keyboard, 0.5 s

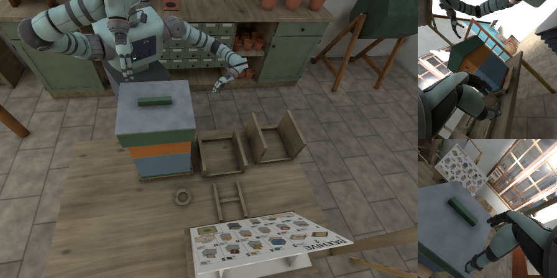R -234 466 600, 1 100 -2, 14 -2 -99, 81, tips 13 -11 103, 20 89 104, 5 90 105. L 116 810 891, -32 88 -36, 59 48 65, 37, tips 12 -14 104, 20 -64 105, 5 -64 105. Base. Camera 985, 7 82 57, 100 -8 0

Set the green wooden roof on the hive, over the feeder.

R> a43 f8 w35
